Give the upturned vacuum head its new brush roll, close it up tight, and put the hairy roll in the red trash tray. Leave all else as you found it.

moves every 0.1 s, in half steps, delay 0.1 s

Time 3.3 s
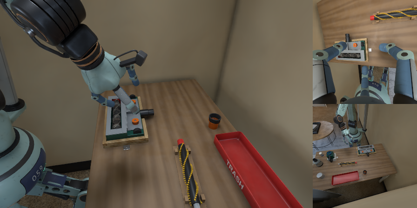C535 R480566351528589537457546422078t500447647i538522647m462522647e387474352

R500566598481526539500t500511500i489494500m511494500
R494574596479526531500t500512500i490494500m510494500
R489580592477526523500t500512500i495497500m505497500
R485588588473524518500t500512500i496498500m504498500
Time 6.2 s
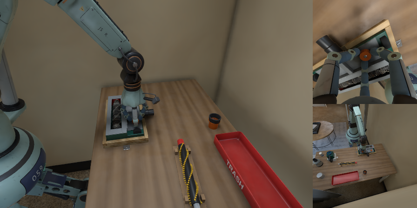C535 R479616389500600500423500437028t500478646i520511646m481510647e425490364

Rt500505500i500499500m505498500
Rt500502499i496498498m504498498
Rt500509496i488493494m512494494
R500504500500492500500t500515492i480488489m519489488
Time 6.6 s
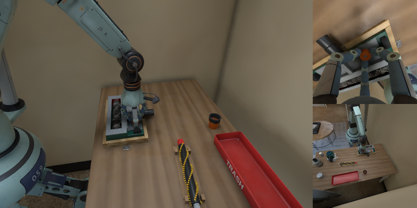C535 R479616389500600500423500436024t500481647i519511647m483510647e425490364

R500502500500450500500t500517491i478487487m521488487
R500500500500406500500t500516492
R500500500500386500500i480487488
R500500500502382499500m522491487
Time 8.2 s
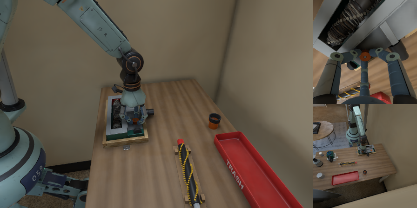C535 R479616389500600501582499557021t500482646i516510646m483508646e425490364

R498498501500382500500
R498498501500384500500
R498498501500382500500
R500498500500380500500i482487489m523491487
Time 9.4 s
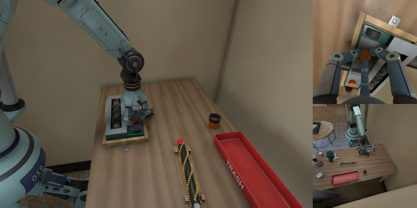C535 R479616389500600500401500488021t500482646i517510646m484509646e425490364

hold
hold
Rt500508496i490493495m512495494
R499496498t500499500i499500500m501500500
Rt500498500i502501500m498501500
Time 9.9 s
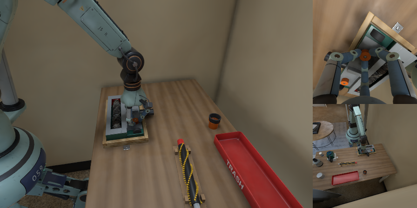C535 R479616389500600500402500479022t500482646i517510646m484509646e425490364

R500496500500508500500t500496500i503502500m497502500
R500490500500550500500t500495500i505503500m495503500
R499488498500594500500t500495500m495503500
R499492498500614500500i502501500m497502500
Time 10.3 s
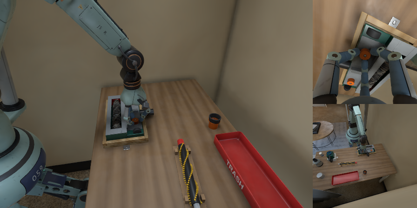C535 R479614389500600500400500505031t500477646i521512646m480511647e424489364

R500496500498616501500
R500498500498616501500
R500500500500618500500
R500502500500618500500
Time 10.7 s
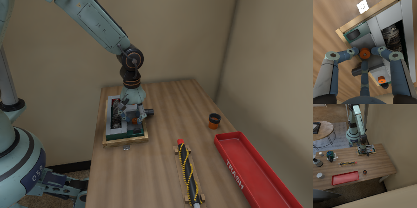C535 R479613389500600500440500580035t500475646i522513646m478513647e423489364

R500500500498618501500
R501500502498618501500
R501500502500620500500
R500500500500618500500
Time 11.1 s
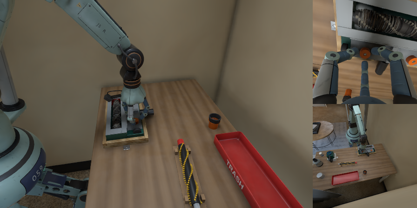C535 R479613389500600500526500597035t500474646i522513646m478513647e423489364

R499500498498620501500
R500500500498618501500
R500500500499616498500
R500500500499618498500
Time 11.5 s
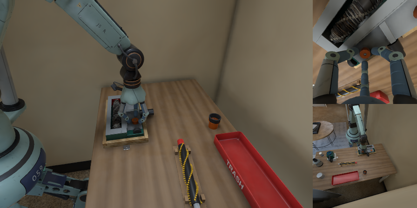C535 R479613389500600500592500540035t500474646i522513646m478513647e423489364

R500500500500620500500
R500504500500620500500
R500508500500620500500
R500510500500620500500
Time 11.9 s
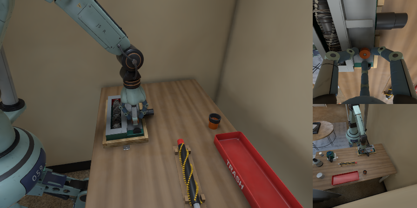C535 R479614389500600500588500452035t500474646i522513646m478513647e423489364

R500508500500618500500
R500506500500616500500
R500504500498610501500
R500502500498568501500
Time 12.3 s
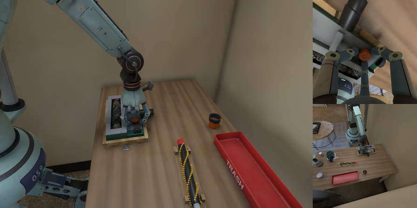C535 R479616389500600501519501402035t500474646i522513646m479513646e424490364

R498500501500524500500
Rm496500501
hold
Rt500505500i496498500m501497501
R497502499500498500500
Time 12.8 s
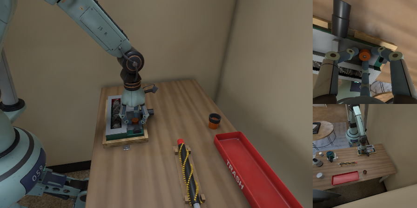C535 R479616389500600500499500400034t500475646i522513646m481513646e425490364

R498502501500496500500i496498500m502497501
Rt500505500i496498500m503498500
Ri496498500m499500500
Rt500505500i496497500
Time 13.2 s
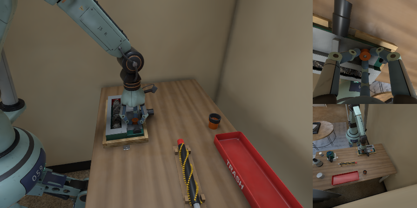C535 R478616389500600500501500400024t500480647i518511647m483511647e425490364

R500502500499490498500t500505497i493495496m508495496
R499502498500450500500t500511494i486491492m516490492
R499500498502406499500t500515491i480488487m522487487
R500500500502388499500t500514493i483489489m518489490
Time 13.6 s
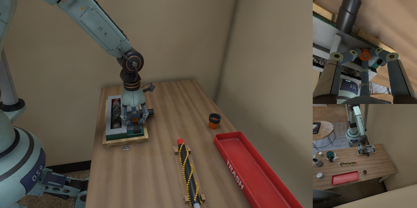C535 R479616389500600500526500404021t500482646i516510646m484510646e425490364

R500500500500382500500t500515492i481488488m519489489
R500498500500384500500t500516492m520488488
R498498501500382500500
R498498501500382500500i481487488
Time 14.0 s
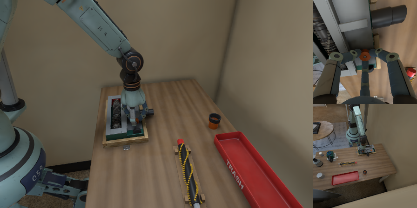C535 R479616389500600500592500460020t500482646i516510646m485510646e424490364

R500498500501384502500
R500498500501382502500
R498498501502382499500
R498498501502384499500
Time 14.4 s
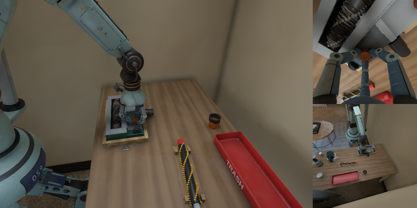C535 R479616389500600500589500547020t500482646i516510646m485510646e425490364

R500498500500382500500
R498498501500384500500
R498498501500382500500
R500498500500382500500
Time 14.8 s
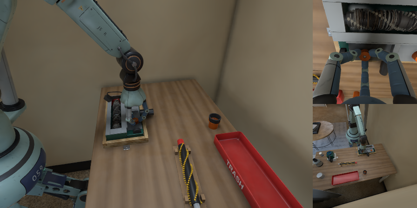C535 R479616389501600500520499598020t500482646i515510646m484509646e424489364

R500498500500380500500
R500498500500382500500
R500498500500384500500
R500498500500382500500i482486488
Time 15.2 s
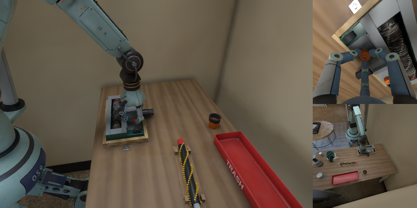C535 R479616389501600500435500576020t500482646i515510646m485509646e424490364

R500498500500382500500
R500498500500380500500
R500498500500392500500
R500498500500430500500
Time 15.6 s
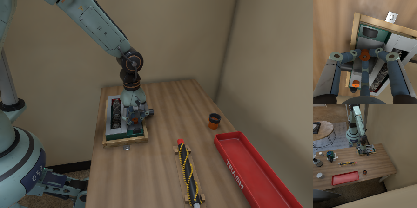C535 R479616389500600500400500498020t500482646i516510646m485510645e424490364

R500498500500476500500
Rt500513493i485488490m516490491
Rt500511495i488490493m513492493
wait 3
R500498500
hold
hold
R500496500t500506498i493495497m507496497
Rt500501500i499500500m501500500
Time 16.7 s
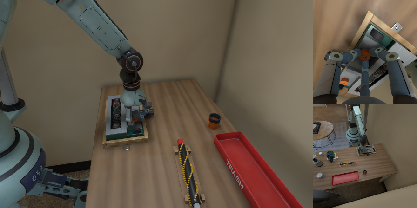C535 R478616389500600500402500479021t500481646i516510646m485510646e424489364

R500496500t500498500i502501500m498501500
R500494500500508500500t500496500i503502500m497502500
R500492500500550500500t500496499i504502499m497502499
R500490500500594500500
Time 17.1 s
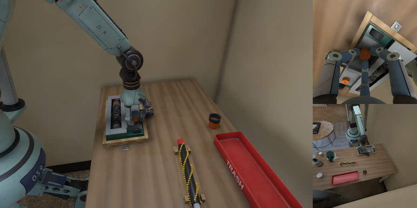C535 R479615389501600500401501487027t500478646i519511647m482511646e424489364

R499492498500612500500t500498500m497501500
R499496498498618501500
R500500500498618501500t500498501i501500501m498501501
R501500502500620500500m498501501
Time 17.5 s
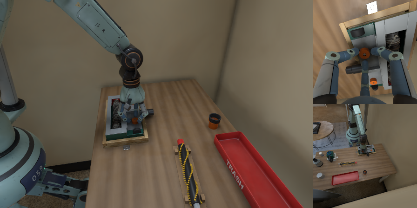C535 R478613389500600500424500566033t500475646i521513646m479512646e423488364

R500500500500618500500
R500500500500618500500
R500500500500618500500
R500500500500616500500
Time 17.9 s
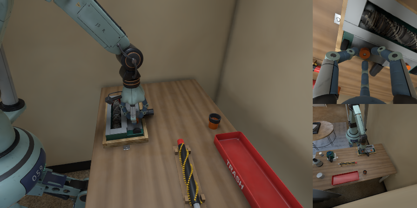C535 R478613389500600500505500600035t500474647i522513647m478513647e423488364

R500500500500618500500
R500500500500618500500
R500500500498616501500
R500500500498616501500
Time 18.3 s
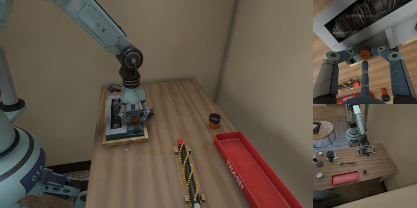C535 R478613389500600500581499558035t500474647i522513647m478513647e423488364

R500500500500618500500
R500502500500620500500
R500504500500618500500
R500506500500620500500
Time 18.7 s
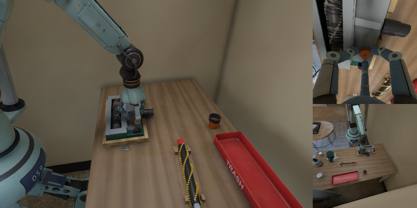C535 R478613389500600500596500473035t500474647i522513647m478513647e423489364

R500508500500616500500
R500510500499618498500
R500508500497620499500
R500504500500610500500
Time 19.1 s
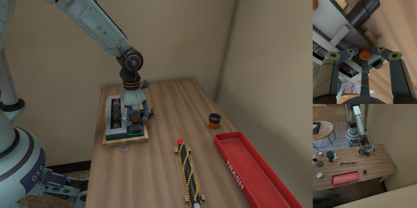C535 R478615389500600500549500413035t500474647i522513647m478513647e424489364

R500500500500570500500
R497500499500524500500
Rm496499501
hold
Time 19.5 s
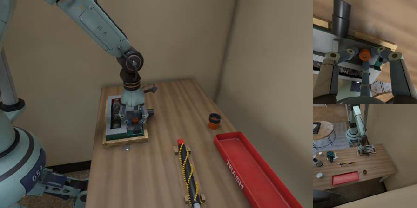C535 R478615389500600500498500400034t500474647i522513647m481514646e424489364

Rt500506500i495497500m501496501
R500502500500498500500
R500502500500494500500t500506500i495497500m502497501
Rt500506500i495497500m504498501
Rt500501500i497498500m500501500
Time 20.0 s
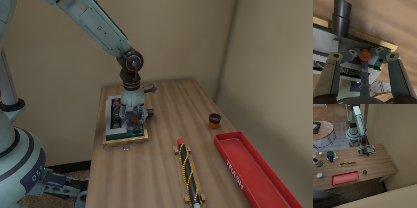C535 R478616389500600500500500400025t500479647i518510647m482510647e424489364

Rt500507497i491495496m508495496
R500502500500492500500t500513493i483490490m516490490
R500502500500450500500t500518490i478487485m522487486
R500500500500406500500t500517491m521489487
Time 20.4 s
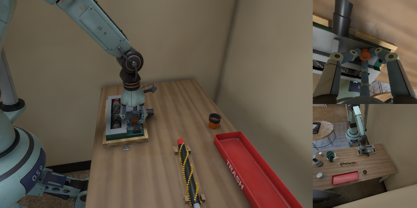C535 R478616389500600500503500400022t500481647i516510647m483509646e424490364

R500498500500386500500m521490488
R500498500500382500500i480487487
R500498500503380501500
R500498500503380501500
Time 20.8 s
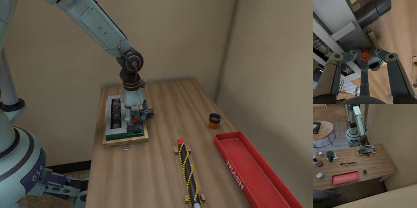C535 R478616389500600500573499432020t500482646i515510646m483508646e424490364

R500498500500384500500
R501498502500382500500
R501498502500382500500
R500498500500384500500i481486487m522491488
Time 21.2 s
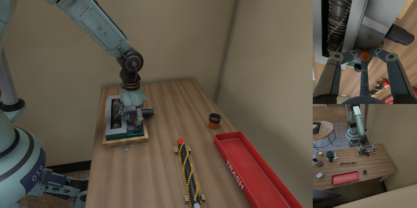C535 R478616389500600500599500515020t500482646i515510646m483508646e424490364

R498498501500382500500
R498498501501380502500
R498498501501382502500
R498498501500382500500
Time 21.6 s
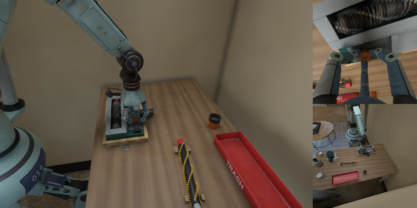C535 R479616389500600500550500587020t500482646i516510646m483508646e424490364

R498498501502384499500
R498498501500384500500
R498498501500380500500i480486487m522492488
R498498501501382502500
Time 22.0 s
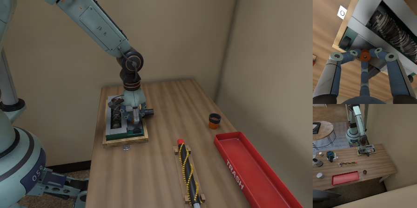C535 R479616389501600500463500593020t500482646i516510646m484508646e424489364

R498498501501380502500
R498498501500384500500
R497498499500382500500
R499498498500390500500
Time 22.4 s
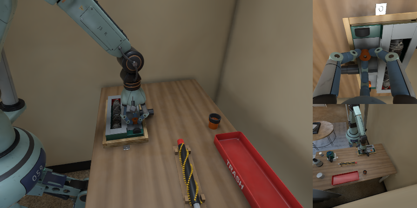C535 R479616389500600500404500530020t500482646i516509646m484509646e424490364

R500498500502430499500
hold
hold
R500498500500500500500
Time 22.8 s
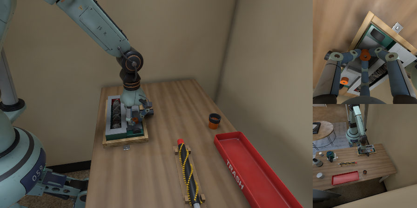C535 R478615389500600501403501477020t500482646i516509646m484509646e424489364

hold
Rt500512495i484489491m516493492
Rt500504499i494496498m506498498
R500496500t500499500i501500500m499501500
Rt500497500i503502500m497502500
R500496500500508500500t500495499i504502499m496502499
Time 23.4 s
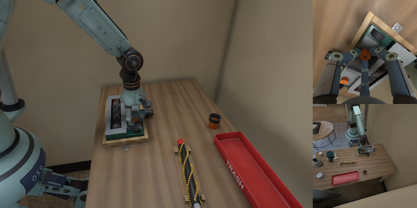C535 R479615389500600500403501477024t500480647i518510647m483510646e424489364

R499492498500550500500t500494500i505503499m495503500
R499488498498594501500
R500490500498616501500i502502500
R500496500500618500500
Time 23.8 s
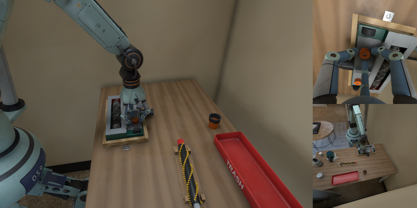C535 R478613389500600500403500524035t500475646i523513646m478513646e423489364

R500500500500620500500
R500500500500618500500
R500500500500620500500
R500500500498618501500
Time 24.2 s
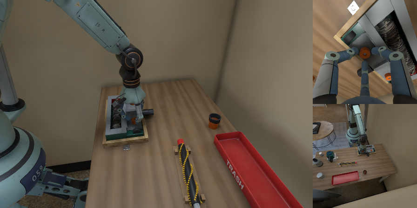C535 R478613389501600500460500591036t500474647i523513646m478513646e423488364

R500500500498618501500
R500500500500618500500
R500500500500618500500
R500500500500618500500
